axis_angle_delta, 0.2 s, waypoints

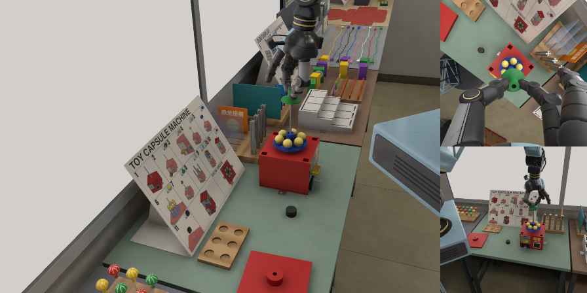R 615 162 313, 6 14 -99, 100 -4 5, 13, tips 0 -19 175, 30 95 176, 0 18 178, -30 97 176. Camera -342 672 785, 82 -24 -52, -32 -94 -7

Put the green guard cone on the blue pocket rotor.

position: 0.0 0.0 -0.5; gripper: 0.0; thumb: 0.0 2.4 -1.1; index: 0.0 0.0 0.0; middle: 0.0 -3.8 -2.1; ring: 0.0 0.0 0.0
